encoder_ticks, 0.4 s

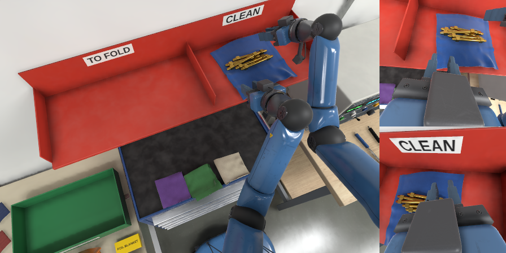R joints 15 51 83 22 -87 -21, 791 -312 402, 75 20 -63, 26 -97 0, 26. L joints -45 42 100 -32 -94 24, 614 -150 395, 81 -6 -58, -8 -100 0, 28. Torso joints 844. Base. Camera 283 176 991, 42 -15 -90, -38 -93 -2
2214,2629,2995,2303,1054,1814,26,1534,2523,3180,1683,979,2324,28,844,0,0,2048

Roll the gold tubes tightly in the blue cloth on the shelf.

2234,2678,2907,2406,1009,1680,28,1536,2524,3176,1685,981,2325,28,844,0,0,2048
